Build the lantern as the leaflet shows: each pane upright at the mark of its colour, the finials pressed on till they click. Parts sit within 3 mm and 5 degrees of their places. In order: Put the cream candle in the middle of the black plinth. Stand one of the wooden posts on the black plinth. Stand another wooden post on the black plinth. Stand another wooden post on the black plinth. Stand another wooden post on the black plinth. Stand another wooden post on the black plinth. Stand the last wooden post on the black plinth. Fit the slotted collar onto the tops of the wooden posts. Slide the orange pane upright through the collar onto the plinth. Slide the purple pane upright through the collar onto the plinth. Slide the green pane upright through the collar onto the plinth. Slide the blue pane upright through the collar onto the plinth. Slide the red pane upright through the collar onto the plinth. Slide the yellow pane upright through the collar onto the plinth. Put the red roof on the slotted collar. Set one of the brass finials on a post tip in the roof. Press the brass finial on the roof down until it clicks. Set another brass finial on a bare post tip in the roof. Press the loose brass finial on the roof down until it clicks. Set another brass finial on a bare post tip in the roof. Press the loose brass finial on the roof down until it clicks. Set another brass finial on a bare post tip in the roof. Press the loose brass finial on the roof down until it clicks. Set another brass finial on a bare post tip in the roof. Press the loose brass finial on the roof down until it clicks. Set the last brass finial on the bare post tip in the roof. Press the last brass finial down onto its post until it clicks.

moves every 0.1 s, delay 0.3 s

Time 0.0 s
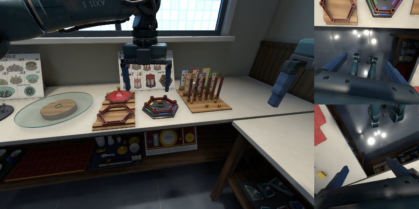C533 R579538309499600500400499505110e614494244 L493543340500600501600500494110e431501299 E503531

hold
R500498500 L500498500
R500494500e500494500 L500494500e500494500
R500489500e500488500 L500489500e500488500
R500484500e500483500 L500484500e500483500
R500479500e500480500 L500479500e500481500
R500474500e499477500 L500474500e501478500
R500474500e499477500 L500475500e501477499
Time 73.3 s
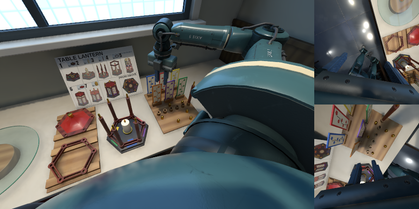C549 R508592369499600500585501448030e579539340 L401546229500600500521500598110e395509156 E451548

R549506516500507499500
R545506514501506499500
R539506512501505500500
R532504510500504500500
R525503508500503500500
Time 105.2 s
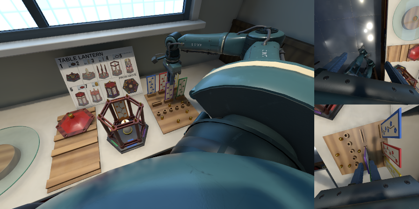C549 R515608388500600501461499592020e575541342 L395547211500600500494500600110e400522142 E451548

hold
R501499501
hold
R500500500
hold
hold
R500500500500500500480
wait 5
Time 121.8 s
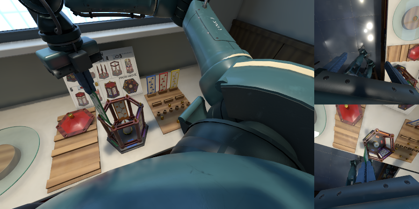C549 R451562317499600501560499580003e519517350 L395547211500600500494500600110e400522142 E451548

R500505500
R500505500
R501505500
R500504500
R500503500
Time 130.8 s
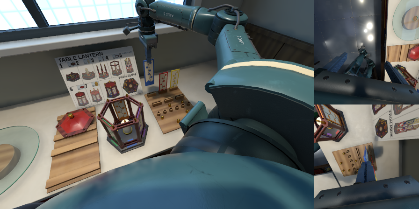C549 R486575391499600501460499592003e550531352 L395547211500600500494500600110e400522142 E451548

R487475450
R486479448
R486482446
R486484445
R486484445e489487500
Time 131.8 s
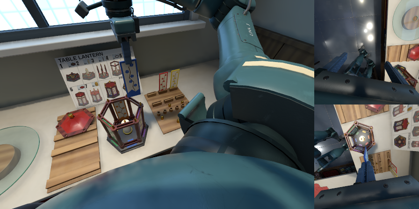C549 R474552338500600502461498592003e546519351 L395547211500600500494500600110e400522142 E451548

R490515462
R494523477
R497525490
R499518497
R500508499
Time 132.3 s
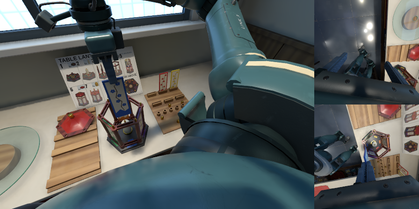C549 R469556316500600501461499592003e535515351 L395547211500600500494500600110e400522142 E451548

hold
R500500500
hold
R500501500
R500502500501500500500
R500504500
R500505500
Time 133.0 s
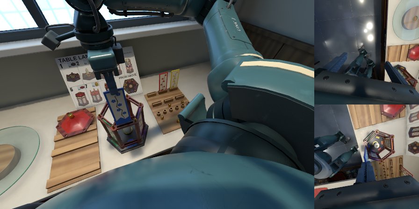C549 R469561315500600500461500592003e535517351 L395547211500600500494500600110e400522142 E451548

R500505500
R500505500
R500506500
R500506500
R500506500
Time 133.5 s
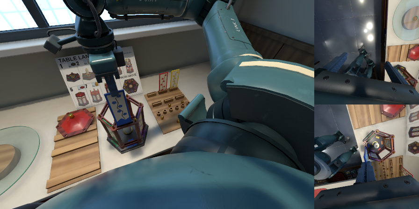C549 R469563315499600501461499592003e535518352 L395547211500600500494500600110e400522142 E451548

R500505500
R500504500
hold
hold
hold
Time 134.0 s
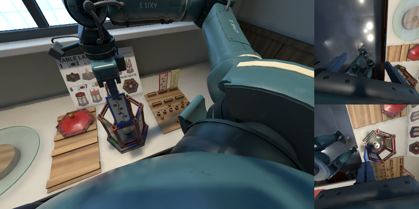C549 R469566315500600501461499592003e535519352 L395547211500600500494500600110e400522142 E451548

R500512500
R500525500
R501537501e499513502
R501544501501500500500e500514503
R501545500
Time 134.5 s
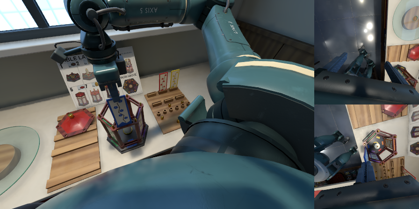C549 R469571315500600501461499592003e535522353 L395547211500600500494500600110e400522142 E451548

R501542500
R501535500
R501526500
R500514500
hold
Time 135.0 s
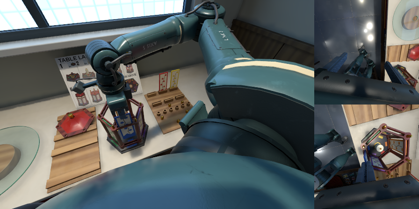C549 R469593316500600501461499592003e534530354 L395547211500600500494500600110e400522142 E451548

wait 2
R499500500
R498502499499500499500
R498504499
R499505499
R500504500
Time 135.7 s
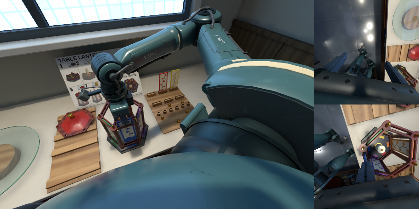C549 R469597316499600501461499592003e533532354 L395547211500600500494500600110e400522142 E451548

R500504500
R500504500
R500505500
R500505500
R500505500
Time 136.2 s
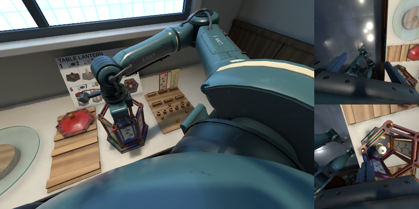C549 R469599315500600500461500592003e532533354 L395547211500600500494500600110e400522142 E451548

R500503500
hold
R500500500
hold
hold
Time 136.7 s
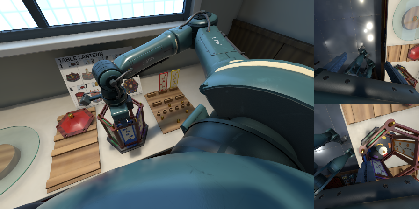C549 R469601315500600500461500592003e532534354 L395547211500600500494500600110e400522142 E451548

R500500500500500500517
hold
hold
hold
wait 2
R500494500
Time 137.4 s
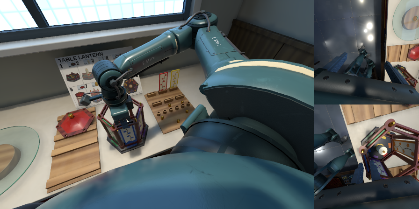C549 R469601315500600500461500592020e532534354 L395547211500600500494500600110e400522142 E451548

R500483500
R502476508
R504477522e519490499
R508485537e527494498
R510496548e532501498
R512503554500500500500e531507497
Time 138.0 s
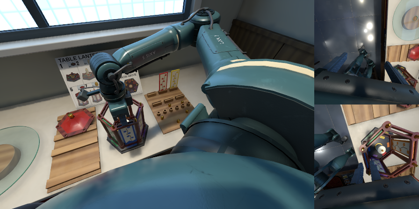C549 R469594318500600500461500592020e536531354 L395547211500600500494500600110e400522142 E451548

R513506555e525505496
R514506554
R516505554
R520506553
R522506551
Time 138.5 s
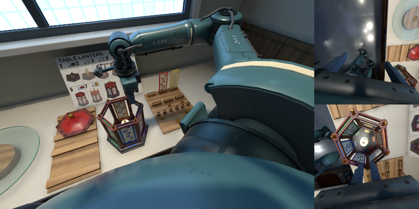C549 R474593344500600500461500592020e550532352 L395547211500600500494500600110e400522142 E451548

R523506550
R525506550
R526506549
R528506548
R528505547501499500500e502499499
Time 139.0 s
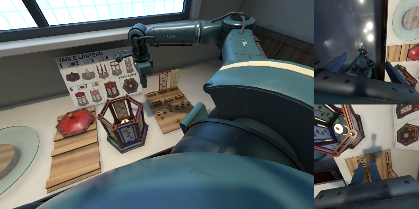C549 R485596371500600499461501592020e558535350 L395547211500600500494500600110e400522142 E451548

R528505546
R526504542
R523504536
R519503529
R515503523
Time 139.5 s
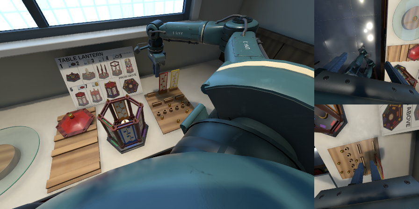C549 R499599397499600499460500592020e558537350 L395547211500600500494500600110e400522142 E451548

R509502515
R504501507
hold
hold
hold
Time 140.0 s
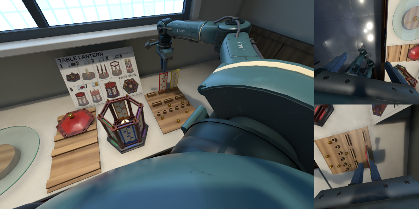C549 R506601409499600499460500592020e555537351 L395547211500600500494500600110e400522142 E451548

R499508499
R499517499501501500500
R500519499
R501515500
R500508500
